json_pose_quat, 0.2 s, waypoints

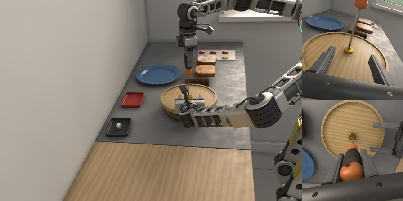R 526 35 1081, 0 0 -100, -39 92 0, 33. L 512 108 957, 15 -97 -18, -99 -15 0, 70. Base. Camera 299 1350 1686, 25 -83 -50, -97 -25 -7
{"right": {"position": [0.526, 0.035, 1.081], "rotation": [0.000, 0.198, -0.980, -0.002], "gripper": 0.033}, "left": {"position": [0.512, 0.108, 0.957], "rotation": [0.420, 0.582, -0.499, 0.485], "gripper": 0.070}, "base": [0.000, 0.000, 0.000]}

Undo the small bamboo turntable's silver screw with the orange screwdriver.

{"right": {"position": [0.527, 0.035, 1.079], "rotation": [0.001, 0.209, -0.978, 0.001], "gripper": 0.023}}
